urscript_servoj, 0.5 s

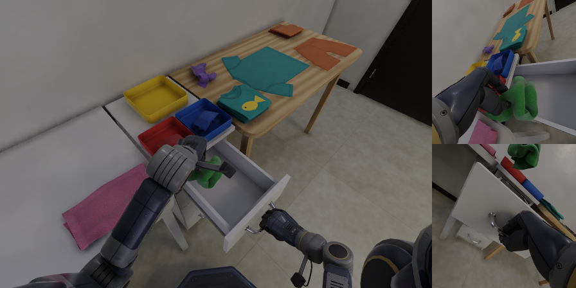R joints 21 -29 15 97 72 -66 -101, 301 -196 642, 30 23 -93, 74 56 38, 0, tips 16 47 122, 20 54 125, 5 47 124, -12 55 121, -27 64 109. L joints 2 21 -42 116 -7 -91 27, 441 6 866, 14 -3 -99, -96 24 -14, 12, tips 10 -22 124, 21 -49 125, 6 -49 127, -12 -48 122, -28 -49 109. Torso joints 515. Base. Head -6 52. Camera 108 -8 1370, 62 -6 -78, -10 -100 0
servoj([0.3689, -0.5010, 0.2611, 1.6857, 1.2591, -1.1551, -1.7702]) # right
rq_move(255) # right
set_thumb([0.016, 0.047, 0.122]) # right
set_index([0.020, 0.054, 0.125]) # right
set_middle([0.005, 0.047, 0.124]) # right
set_ring([-0.012, 0.055, 0.121]) # right
set_little([-0.027, 0.064, 0.109]) # right
servoj([0.0291, 0.3590, -0.7364, 2.0192, -0.1236, -1.5850, 0.4662]) # left
rq_move(223) # left
set_thumb([0.010, -0.022, 0.124]) # left
set_index([0.021, -0.049, 0.125]) # left
set_middle([0.006, -0.049, 0.127]) # left
set_ring([-0.012, -0.048, 0.122]) # left
set_little([-0.028, -0.049, 0.109]) # left
set_torso([0.515])
set_base([0.000, 0.000, 0.0000])
set_head([-0.0977, 0.8992])

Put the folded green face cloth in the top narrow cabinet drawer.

servoj([0.3707, -0.5068, 0.2617, 1.6916, 1.2627, -1.1569, -1.7688]) # right
rq_move(254) # right
set_thumb([0.022, 0.074, 0.107]) # right
set_index([0.020, 0.034, 0.116]) # right
set_middle([0.005, 0.041, 0.120]) # right
set_ring([-0.012, 0.053, 0.120]) # right
set_little([-0.026, 0.063, 0.109]) # right
servoj([-0.2062, 0.4655, -0.7556, 1.7397, -0.3627, -1.6249, 0.9215]) # left
rq_move(254) # left
set_thumb([0.019, -0.062, 0.109]) # left
set_index([0.019, -0.029, 0.115]) # left
set_middle([0.005, -0.037, 0.120]) # left
set_ring([-0.012, -0.043, 0.120]) # left
set_base([0.000, 0.000, 0.0001])
